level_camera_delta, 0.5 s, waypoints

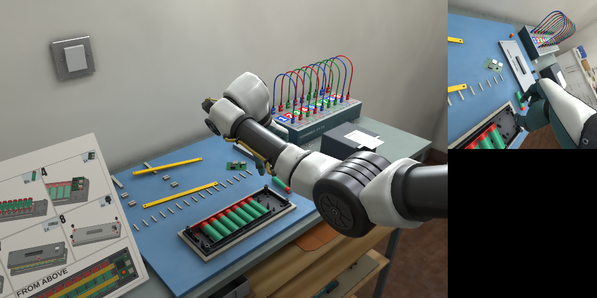R 92 501 757, 9 97 -21, 44 15 89, 15, tips 15 26 124, 15 68 125, 7 44 74, -10 40 66, -22 39 59. Base. Camera 595, -1 51 86, 100 1 0

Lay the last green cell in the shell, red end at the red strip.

R548529522526568503501t500500500i500500500m499500500r500500499l500500500 B500500500
